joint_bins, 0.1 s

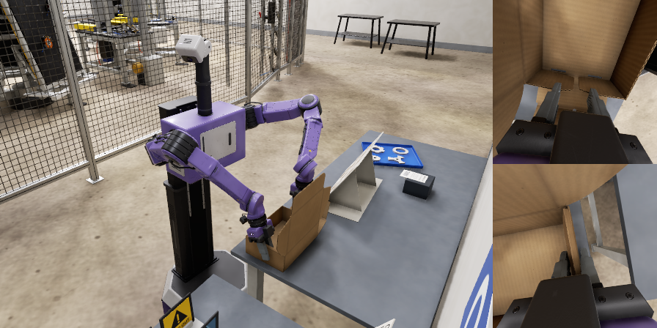R joints 122 20 33 111 -94 -43 100, 521 -138 821, 40 -1 -92, 8 -100 4, 21. L joints 110 31 57 101 -54 -77 -1, 487 111 867, 1 0 -100, -100 -8 -1, 48. Torso joints 715. Base. Camera 1141 -918 1733, -60 64 -47, 73 68 0

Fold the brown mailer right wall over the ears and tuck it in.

128 128 128 128 128 128 128 50 128 128 128 128 128 128 128 131 128 128 128 128
